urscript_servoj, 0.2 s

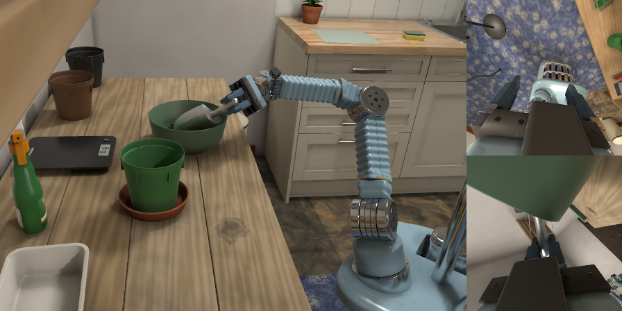R joints -8 -40 -44 100 45 49 45, 301 -548 1002, 99 12 5, -4 63 -77, 21. L joints -22 12 3 63 -20 113 18, 424 202 943, 0 0 -100, 0 -100 0, 94. Torso joints 248. Camera 1144 67 1420, -72 -51 -47, -60 80 5
servoj([-0.1409, -0.7036, -0.7651, 1.7434, 0.7788, 0.8516, 0.7833]) # right
rq_move(199) # right
servoj([-0.3841, 0.2020, 0.0525, 1.0920, -0.3557, 1.9783, 0.3158]) # left
rq_move(0) # left
set_torso([0.248])

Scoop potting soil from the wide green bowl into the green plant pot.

servoj([-0.1192, -0.6487, -0.8093, 1.6357, 0.6684, 1.0095, 0.7931]) # right
rq_move(255) # right
servoj([-0.3846, 0.2018, 0.0527, 1.0924, -0.3566, 1.9781, 0.3162]) # left
